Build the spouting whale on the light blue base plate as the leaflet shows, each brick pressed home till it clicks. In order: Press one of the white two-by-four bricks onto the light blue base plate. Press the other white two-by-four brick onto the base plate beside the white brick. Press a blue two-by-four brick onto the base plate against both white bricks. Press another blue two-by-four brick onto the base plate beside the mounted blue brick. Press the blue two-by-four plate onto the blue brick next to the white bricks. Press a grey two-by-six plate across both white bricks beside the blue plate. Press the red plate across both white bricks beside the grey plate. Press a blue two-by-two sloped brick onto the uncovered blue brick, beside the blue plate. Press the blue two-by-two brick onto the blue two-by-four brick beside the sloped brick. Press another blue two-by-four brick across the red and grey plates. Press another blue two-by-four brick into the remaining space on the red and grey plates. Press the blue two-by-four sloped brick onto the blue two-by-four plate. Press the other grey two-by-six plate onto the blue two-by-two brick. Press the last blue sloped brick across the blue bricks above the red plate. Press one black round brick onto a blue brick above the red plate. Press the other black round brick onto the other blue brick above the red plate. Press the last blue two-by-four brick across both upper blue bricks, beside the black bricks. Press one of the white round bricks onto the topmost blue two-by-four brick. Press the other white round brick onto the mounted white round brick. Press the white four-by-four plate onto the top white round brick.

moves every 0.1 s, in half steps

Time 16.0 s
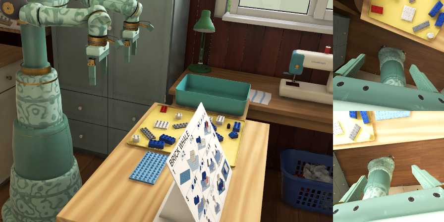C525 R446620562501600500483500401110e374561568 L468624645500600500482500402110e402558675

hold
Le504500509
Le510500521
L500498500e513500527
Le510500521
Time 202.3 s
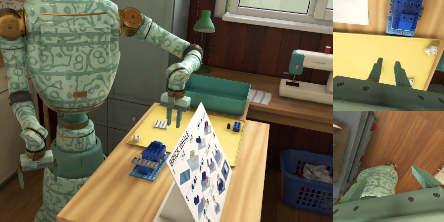C525 R393720532500600499408500461110e358662597 L521670577501600500412501547029e538615645

L588496593502540501500
L591500590500544500500
L596502586500546500500
L598504580500546500500
L600508577500548500500
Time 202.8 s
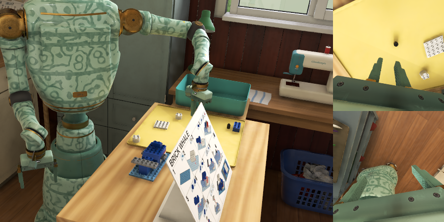C525 R393720532500600499408500461110e358662597 L547671601500600499438501578029e540594668

L601510575500548500500
L606514571500546500500
L607520567500546500500
L606528562501544498500
L598534554501540498500
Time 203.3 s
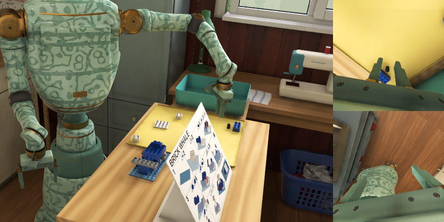C525 R393720532500600499408500461110e358662597 L575677619500600500475500597029e540585672

L578540541500532500500
L554540527500524500500
L529534514501516498500
L510524503501508498500
L501512498
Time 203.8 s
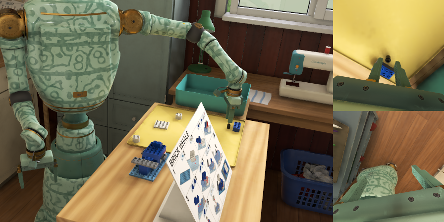C525 R393720532500600499408500461110e358662597 L586685625500600500490500600029e540596669

hold
L498500499
hold
L497502501
L498512499
L498522499
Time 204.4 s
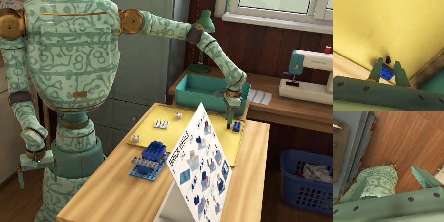C525 R393720532500600499408500461110e358662597 L586687624500600500491500600029e540597669

L498530499
L499530502
L499524502
L502514501
L500506500
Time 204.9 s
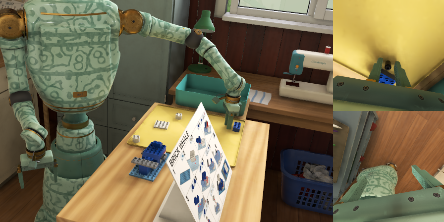C525 R393720532500600499408500461110e358662597 L586694624500600500491500600029e539602667

hold
hold
L500498500500500500471
hold
hold
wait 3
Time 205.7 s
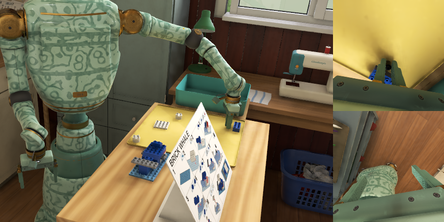C525 R393720532500600499408500461110e358662597 L586694624500600500491500600014e539602667

L500486500
L497468501
L487448498
L471436495
L437436487500504500500
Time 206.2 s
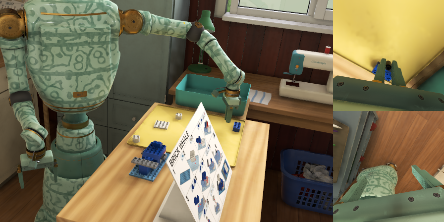C525 R393720532500600499408500461110e358662597 L583684624501600500491500600014e540593670

L403444479500506500500
L385456471501508503500
L379466464501512503500
L381474456501514503500
L384478451499516502500
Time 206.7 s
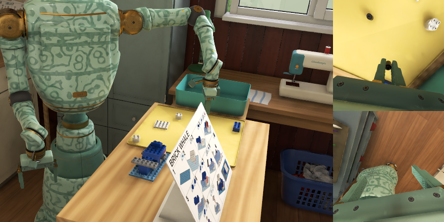C525 R393720532500600499408500461110e358662597 L555672615501600500500500600014e539577673

L385482443499516502500
L389484436499516502500
L397488429501514503500
L402490422501514503500
L408494416500516500500e492626422
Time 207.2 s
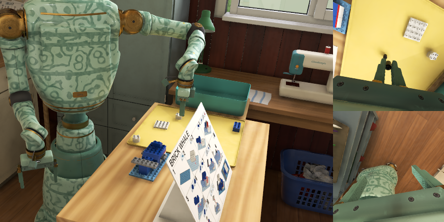C525 R393720532500600499408500461110e358662597 L526668597499600500514500599014e540599667

L411496409498516499500
L417500403500516500500
L424504402500516500500
L431508401500514500500
L437512402498512499500
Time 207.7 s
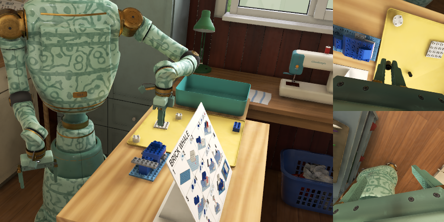C525 R393720532500600499408500461110e358662597 L505669571500600501528499596014e534622636

L450518417498510499500
L466522438499508502500
L482522464499504502500
L494518486498502499500
L499512497
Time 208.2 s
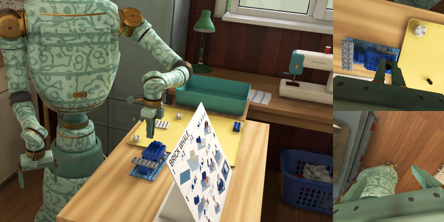C525 R393720532500600499408500461110e358662597 L496674556500600500534500594014e526628621

L500504500
hold
hold
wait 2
L501500503
hold
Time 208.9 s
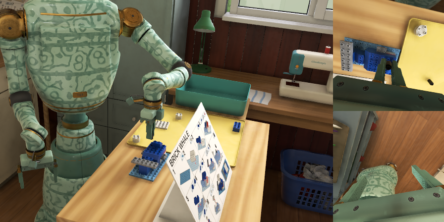C525 R393720532500600499408500461110e358662597 L496674556500600500534500594014e525628622

hold
L500498500
hold
L500500500
L499508502
L499516502
L500520500e488516505
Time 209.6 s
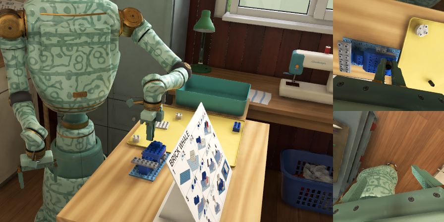C525 R393720532500600499408500461110e358662597 L497677556500600500534500594014e525629622

L500520500e488516505
L503516499500500500500e493510505
L503512499e496506503
L503508499e497504501
L502506501e497504501
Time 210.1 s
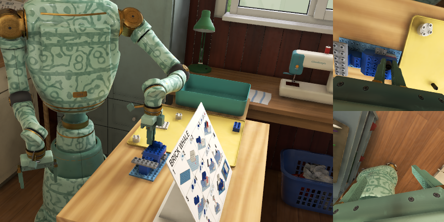C525 R393720532500600499408500461110e358662597 L497681556500600500534500594014e523632623

hold
L500500500
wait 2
L500508500
L500516500
L499520502
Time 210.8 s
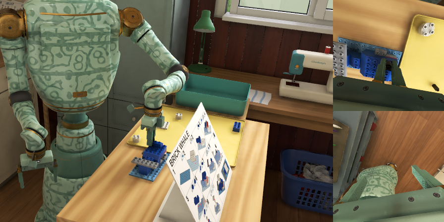C525 R393720533500600499408500461110e358662597 L497682556500600500534500594014e522633623

L499522502
L499524502
L499522502
L499514502
L499506502
L499500502
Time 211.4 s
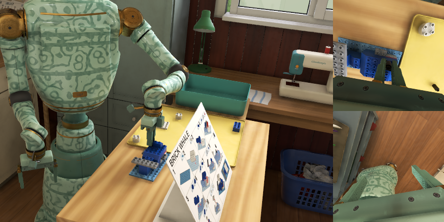C525 R393720533500600499408500461110e358662597 L497682556501600500534500594014e523633623

L499496502
hold
L500496500
hold
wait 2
L499500502500500500510
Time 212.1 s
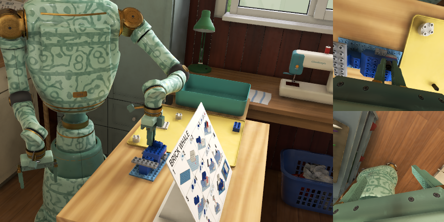C525 R393720532500600499408500461110e358662597 L497681556500600500534500594014e523632623

hold
L500500500
L500500500
hold
L499492502
L499482502
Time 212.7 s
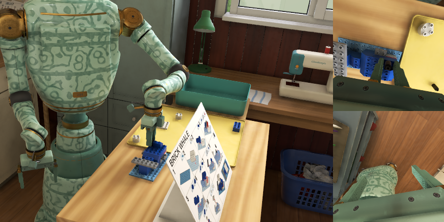C525 R393720532500600499408500461110e358662597 L497681556500600500534500594024e523632623

L500470504
L503464513500498500500
L512470535500490500500
L521480557500480500505
L527488567502466501500
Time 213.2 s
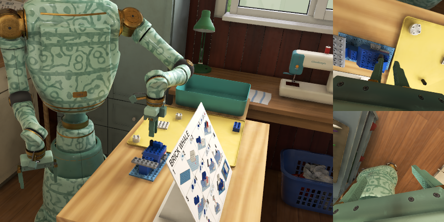C525 R393720532500600499408500461110e358662597 L500674563500600500527500596029e529627629

L530494566502456501500e527480567
L536498563500448500500
L541502561500442500500
L545506558502440501500
L549508554502440501500
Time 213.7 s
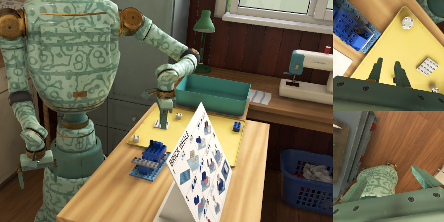C525 R393720532500600499408500461110e358662597 L508673578500600500484500599029e536619647

L554510549500440500500
L554510545500440500500
L556514539500440500500
L558518536500442500500
L561524530501446498500
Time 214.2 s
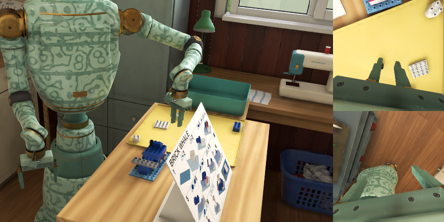C525 R393720532500600499408500461110e358662597 L523677590500600499433500574029e539608661

L555528525500452500500
L542530519500460500500
L528528512500470500500
L515522505500482500500
L504514502500492500500
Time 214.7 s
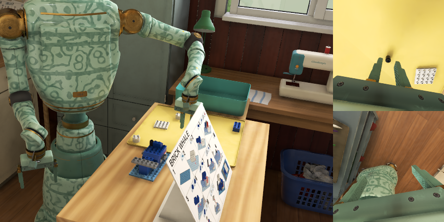C525 R393720532500600499408500461110e358662597 L535685596499600499410500543029e539606665

L500506500501496498500
hold
hold
hold
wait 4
L497512501
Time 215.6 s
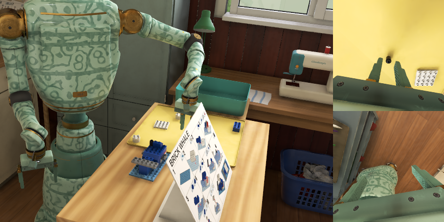C525 R393720532500600499408500461110e358662597 L535686596500600500409500542029e538607664

L496524503
L499530502
L499528502
L499520502
L500512500
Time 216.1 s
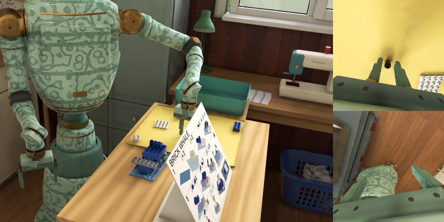C525 R393720532500600499408500461110e358662597 L534692596500600500409500542029e537611663

L500506500
hold
hold
L500498500500500500471
hold
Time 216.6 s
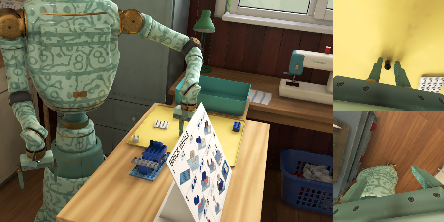C525 R393720532500600499408500461110e358662597 L534693596500600500409500542018e537612663

hold
hold
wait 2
L500492500
L500482500
L500470500
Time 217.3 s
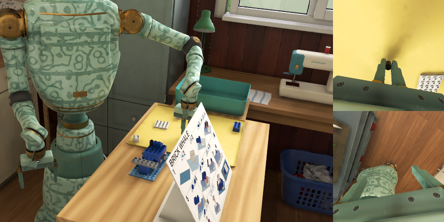C525 R393720532500600499408500461110e358662597 L534691596500600500409500542014e537611664

L498460499500498500500
L492450489500490500500
L486444475500478500500
L478452460500462500500
L471462450502450501500
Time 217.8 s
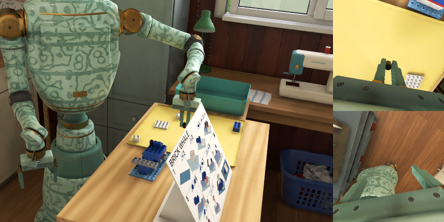C525 R393720532500600499408500461110e358662597 L531678589500600500402501521014e539608661

L471470445502442501500
L470476443500436500500
L469480442500432500500
L467482441499432502500
L467486441497434501500e487526440
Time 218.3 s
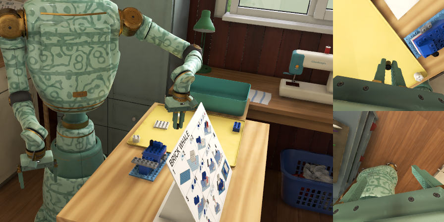C525 R393720532500600499408500461110e358662597 L523672573500600500408500462014e537615646

L467490441498434499500
L468494439500432500500
L466496438500432500500
L467500441500438500500
L470502445500444500500
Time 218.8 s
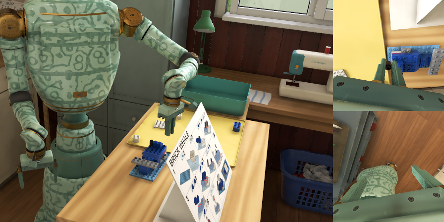C525 R393720532500600499408500461110e358662597 L514671557500600500445500416014e533620629

L474508454498456499500
L481512466498466499500
L489512481499478502500
L495508493499490502500
L498504499
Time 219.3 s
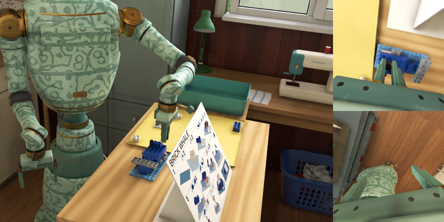C525 R393720532500600499408500461110e358662597 L510674550500600500466500406014e529622621

hold
hold
L501508503499500497500
L503518504
L501522503
L500520500
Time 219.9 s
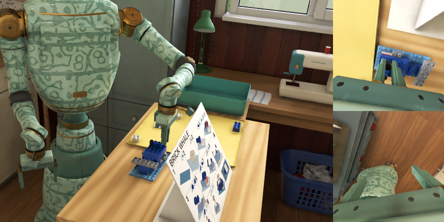C525 R393720532500600499408500461110e358662597 L511677551501600499466500406014e529623621

L497516501
L495510502
L496508503
L499508502
hold
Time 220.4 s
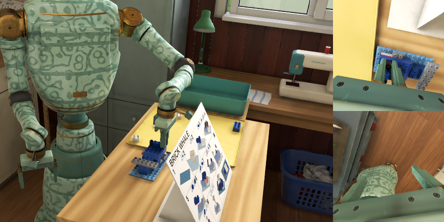C525 R393720532500600499408500461110e358662597 L510681551501600499466500406014e528625622

hold
L498502499
hold
L501500498
hold
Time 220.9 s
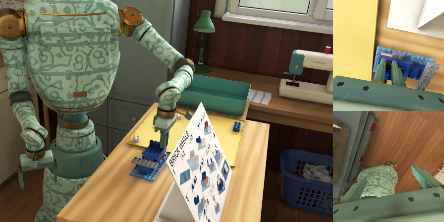C525 R393720532500600499408500461110e358662597 L510681551501600499466500406014e528625622

L500500500
L497500501e496508500
L497508501
L499516502
L499520502
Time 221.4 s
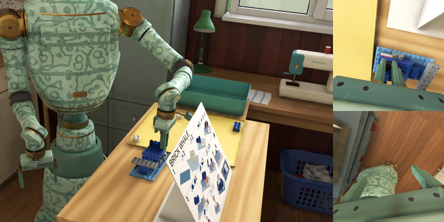C525 R393720532500600499408500461110e358662597 L510682551501600499466499406014e527626622

L499524502
hold
hold
L501516503
L501508503
L499502502
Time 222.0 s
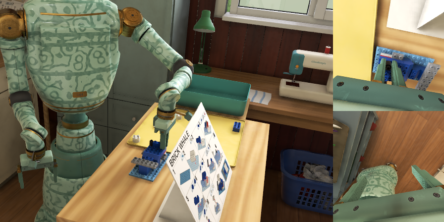C525 R392720533500600499408500461110e358662597 L510682551501600499466499406014e527626622

L499496502
hold
hold
hold
L500500500
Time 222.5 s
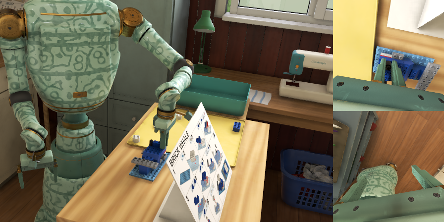C525 R393720532500600499408500461110e358662597 L510681551501600499466500406014e527626622

L500500500500500500510
L500500500
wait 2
L499498502
L499486502
L503472504
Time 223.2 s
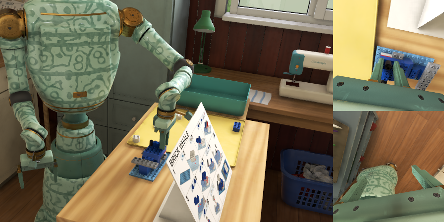C525 R393720532500600499408500461110e358662597 L510680551501600499466500406024e528625622

L508462520
L518458545
L536466576
L551476599502500501540
L560486608502500501540
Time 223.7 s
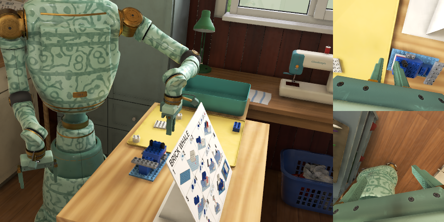C525 R393720532500600499408500461110e358662597 L517672566501600499466499406033e536617636

L565490606500498500540
L572494603500498500514
L579496597502498501500
L584500591502498501500
L589502587502496501500
